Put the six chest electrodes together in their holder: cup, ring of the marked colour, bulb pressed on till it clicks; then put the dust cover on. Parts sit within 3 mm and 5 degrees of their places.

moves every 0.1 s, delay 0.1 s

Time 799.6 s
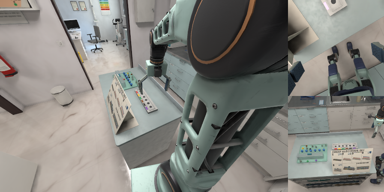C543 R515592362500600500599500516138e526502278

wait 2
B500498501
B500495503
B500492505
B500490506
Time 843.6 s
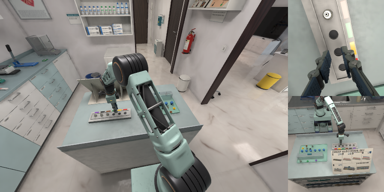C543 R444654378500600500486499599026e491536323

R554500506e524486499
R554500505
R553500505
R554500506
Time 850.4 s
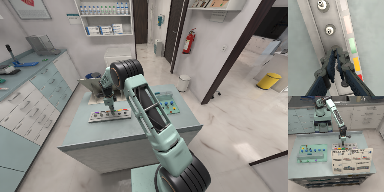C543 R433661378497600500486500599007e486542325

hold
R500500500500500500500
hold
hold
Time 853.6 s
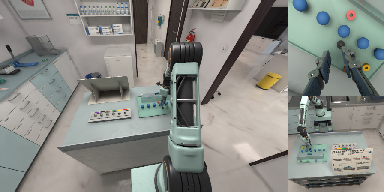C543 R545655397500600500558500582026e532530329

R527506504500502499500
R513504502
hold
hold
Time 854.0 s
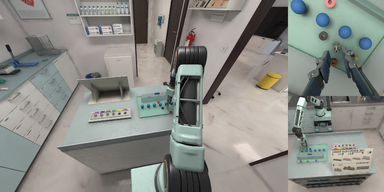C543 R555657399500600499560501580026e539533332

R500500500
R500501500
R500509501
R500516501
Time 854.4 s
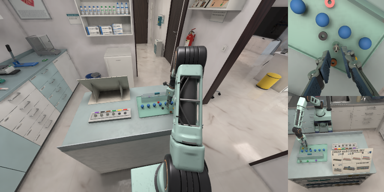C543 R555657399500600500560500580026e539533332

R500518501
R500514500
R500507500
R500503499
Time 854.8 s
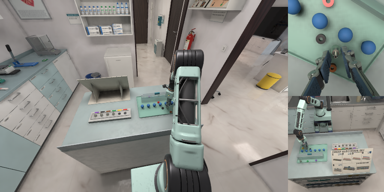C543 R555664399500600500560500580026e539537334

hold
R500500500500500500474
hold
hold
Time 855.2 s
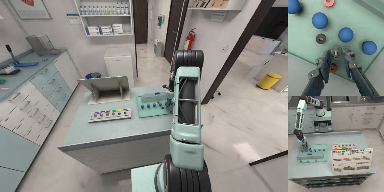C543 R555664399500600500560500580023e539537335

hold
hold
hold
R499498500
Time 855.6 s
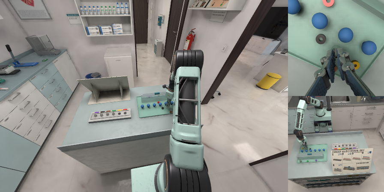C543 R555664399500600500560500580007e539537335

R497491499
R492483498e492490492
R476482496500498501500e486487490
R459485494500495502500e482486490
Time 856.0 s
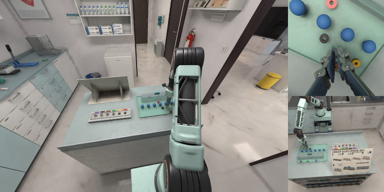C543 R552659398500600500560500580007e538535333

R451490492500491502500
R448493491500488503500
R447496491499488503500
R447497491499488503500
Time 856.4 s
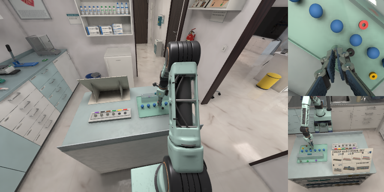C543 R531655395497600500548502588007e530529328

R447498491500487504500
R447498491501487504500
R447498492501487504500
R447499491500487503500
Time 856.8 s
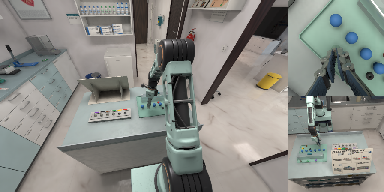C543 R508654391492600499530503595007e524527326

R448499491500488503500
R448499491501488504500
R447499491501487504500
R447499491501487504500
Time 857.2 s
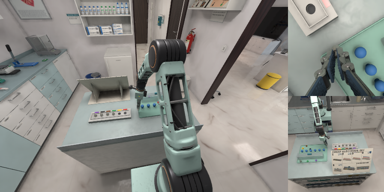C543 R485654386488599498512503599007e517527325

R447499492502488504500e482504499
R447499491502488504500e481505499
R448501491502489503500e481507501
R451502492501491503500e481509502
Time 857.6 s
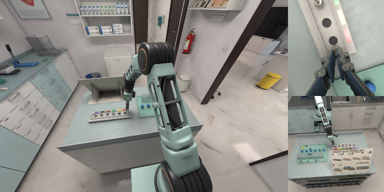C543 R462653382483599498493501600007e510529325

R462505493
R476507495501498501500
R489505498
R498502500500500501500
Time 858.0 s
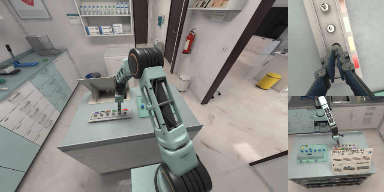C543 R448656380482598498486500599007e502533326

hold
hold
R499504500
R499508500500500499500
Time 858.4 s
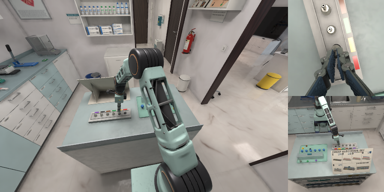C543 R447656380481598497486500599007e502533326

R499509500
R500506500501500499500
R500504500501500498500
R499503500501500497500
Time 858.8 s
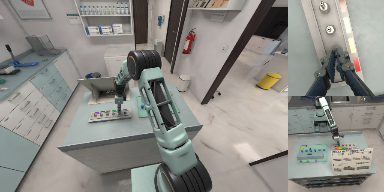C543 R447659380483598498486500599007e501535327

R498503500501500493500
R497503500501500490500
R496503500502500489500
R496503500502500490500
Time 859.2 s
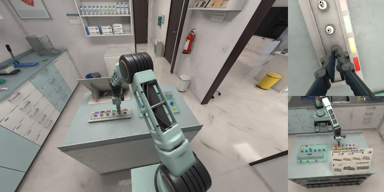C543 R446661380493600499486500599007e494537326

R498502500501500494500
R499501500
hold
hold
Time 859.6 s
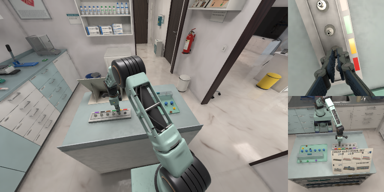C543 R445661380501600500486500599007e488539324

R500500500500500500514
R500500500500500500513
hold
hold
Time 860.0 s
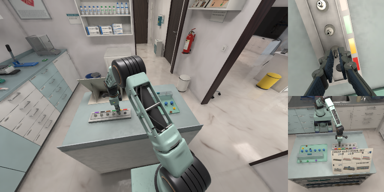C543 R445661380500600500486500599019e488539324

hold
hold
R500494500
R500482500
R507470503500502500500
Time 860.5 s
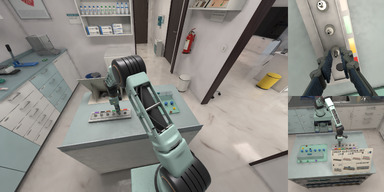C543 R445659380501600500486500599020e488539323

R517463509500504500500
R529468516501509500506
R538481521501514500500
R543492523501517500500
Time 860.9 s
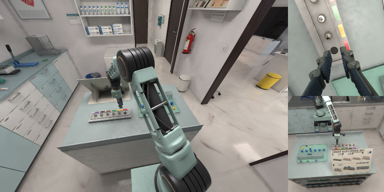C543 R454646384500600502496498600026e494531321

R545497525502519501500
R544499524502519501500
R544499523502518501500
R543499524502518501500
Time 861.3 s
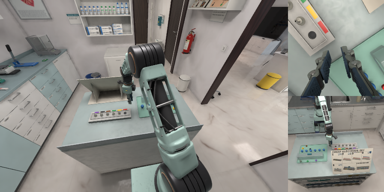C543 R473644395500600504524496597026e502530323

R543499524502519501500
R543499524502519501500
R544499524503518501500
R543498523503518501500e511505508
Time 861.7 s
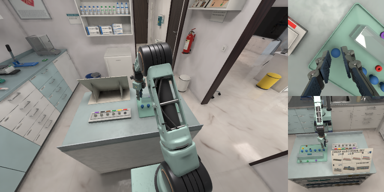C543 R492644406499600507550494587026e509530326

R544499523502519502500e511507509
R543499523502519502500e514508511
R544499524502519502500
R543499524502518502500
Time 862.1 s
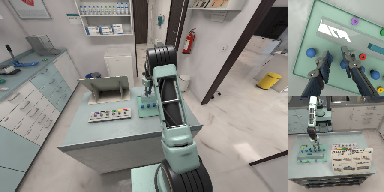C543 R511643416499599510572494569026e515533330

R543499523502518502500
R544499523502518502500
R543499523502518502500
R543498524503519503500
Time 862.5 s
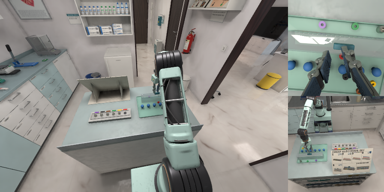C543 R530643426498599513588496547026e523539336

R544499524502519503500
R545500524502517503500
R546501525502515502500
R540502522502510502500
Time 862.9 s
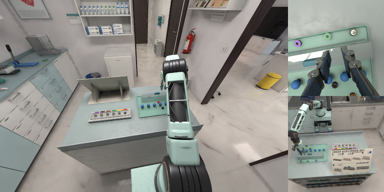C543 R549642437497599515598499521026e532549342

R530504517501505501500
R518505510501502500500
hold
hold
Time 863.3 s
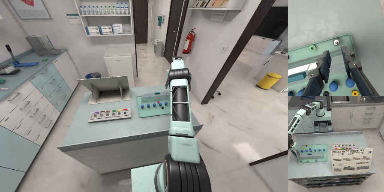C543 R561644443497599516599500514026e541561347

hold
hold
R500513503
R499525505
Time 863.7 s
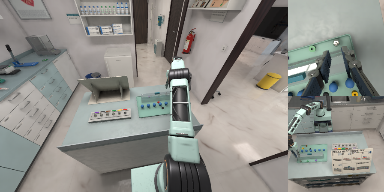C543 R561644443498598517599500514026e541561347

R499531506
R499526505
R500515502
hold
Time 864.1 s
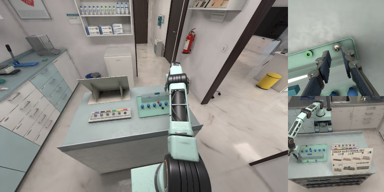C543 R560656445498599517599500514026e542569350

hold
hold
R500509502
R500517503
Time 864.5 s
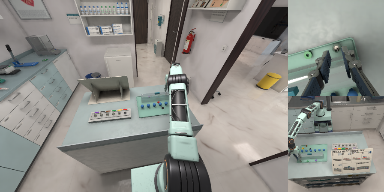C543 R560656445498599517599500514026e542570350

R500520503
R499514503
R499508501
hold
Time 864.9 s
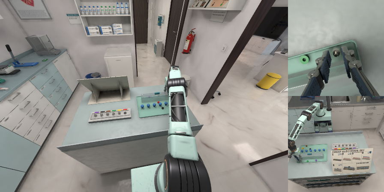C543 R560663446498599517599500514026e543576351

hold
R500499500500500500474
hold
hold
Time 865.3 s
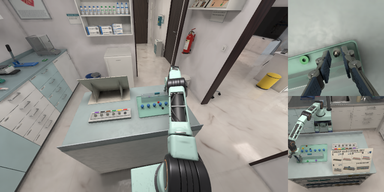C543 R560664446498599517599500514022e543576351

hold
hold
hold
R500498501
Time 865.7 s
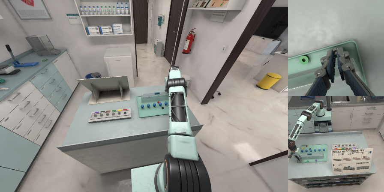C543 R560664446498599517599500514007e543576351

R500487501
R499473499500499500500
R494459496500496499500
R488452492499493499500
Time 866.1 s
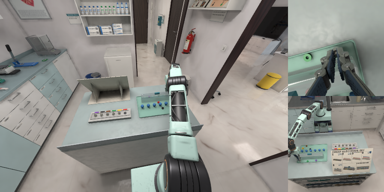C543 R560656446498598517599500515007e542573350

R479453487498489498500
R470460481497485497500
R461473476497483497500e471459484
R456483473497483497500e469461481
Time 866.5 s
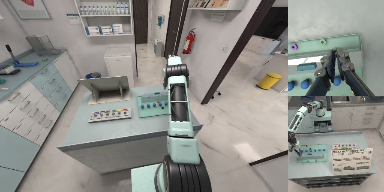C543 R549637440498599515594497533007e536555346

R454493471497483497500
R453500471497483497500
R453506471497483498500
R454509471497483498500
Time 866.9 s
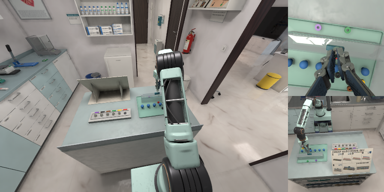C543 R529635427499599512583494556007e524540337

R454510471497483498500
R453510471497483498500
R453511472497483498500
R454511472497484499500
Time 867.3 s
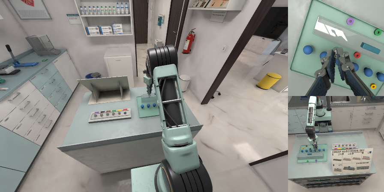C543 R509640414500600508565494575007e515533331

R454511471497484499500
R454511471497483499500
R453511472497483499500
R454511472497483499500
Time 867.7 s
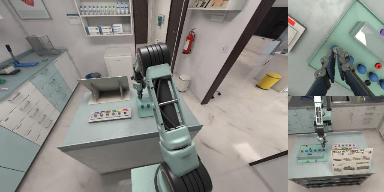C543 R489645402501600504544496590007e508531326

R454511471498483499500
R454512471498483499500
R454512472498486500500e478505493
R457514473498489500500
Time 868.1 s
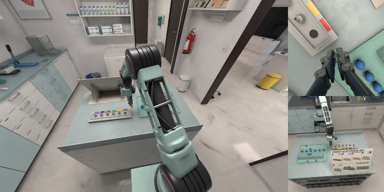C543 R469650389502600501520498598007e500531323

R467514480499494500500
R479512487499498501500
R490508494
hold
